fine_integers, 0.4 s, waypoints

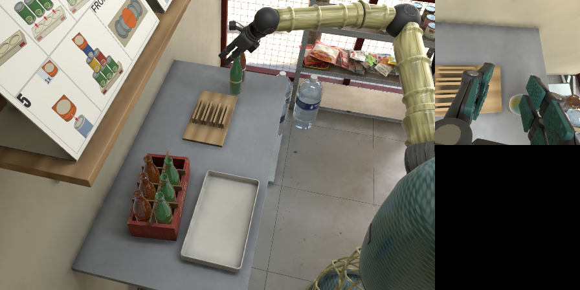R 787 -532 241, 57 -13 -81, -23 -97 -1, 48. Camera 468 631 1167, 19 -60 -77, -95 -30 0
78696,-53223,24129,29072,-3474,9477,4806

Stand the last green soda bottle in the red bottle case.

77547,-59046,23701,28852,-4064,9305,4807
